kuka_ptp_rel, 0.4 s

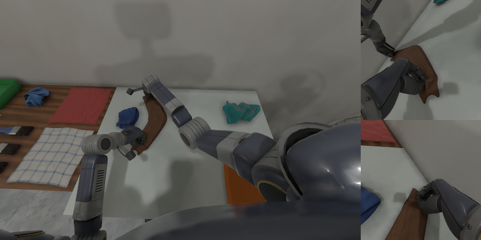R joints -19 53 0 36 -9 -52 15, 693 -1 818, 2 1 -100, 99 13 2, 0, tips 16 49 120, 23 57 126, 4 54 124, -13 53 122, -28 55 110. L joints 77 11 -89 109 30 -75 -29, 411 93 817, 1 -1 -100, -69 72 -2, 0, tips 15 -45 121, 22 -57 125, 4 -55 125, -13 -53 121, -28 -55 109. Torso joints 584. Base. Head -17 57. Camera 100 -20 1432, 52 -16 -84, -29 -96 0

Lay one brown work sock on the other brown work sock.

R: PTP_REL {A1 0.12, A2 1.02, A3 0.00, A4 -1.71, A5 0.01, A6 0.70, A7 -0.02}
R: GRIP(24.2)
R: SET_thumb({thumb_x -1.4, thumb_y -21.2, thumb_z 4.2})
R: SET_index({index_x -1.2, index_y 13.7, index_z 2.2})
R: SET_middle({middle_x -0.1, middle_y 9.0, middle_z 0.7})
R: SET_ring({ring_x 0.0, ring_y 5.5, ring_z -0.4})
R: SET_little({little_x 1.0, little_y 6.2, little_z 0.0})
L: PTP_REL {A1 2.38, A2 -0.42, A3 -1.51, A4 0.37, A5 0.09, A6 -0.41, A7 -0.85}
L: GRIP(22.4)
L: SET_thumb({thumb_x -1.1, thumb_y 18.5, thumb_z 4.3})
L: SET_index({index_x 0.3, index_y -12.2, index_z 2.7})
L: SET_middle({middle_x 0.0, middle_y -10.5, middle_z 1.7})
L: SET_ring({ring_x 0.3, ring_y -5.8, ring_z -0.1})
L: SET_little({little_x 0.0, little_y -6.6, little_z 0.0})
